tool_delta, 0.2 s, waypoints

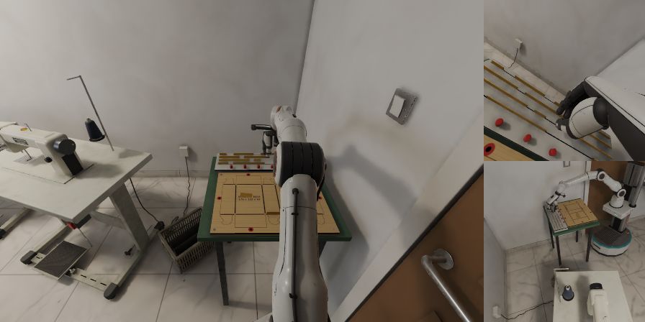R 136 594 891, -2 100 -2, 0 2 100, 7, tips 22 52 177, 33 81 178, 9 81 178, -14 58 93, -30 55 85. Base. Head -23 36. Camera 1473, 0 59 81, 100 0 0

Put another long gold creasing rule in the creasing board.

R543517497500500500499t500501500i500500500m500500500r500500499l500500500
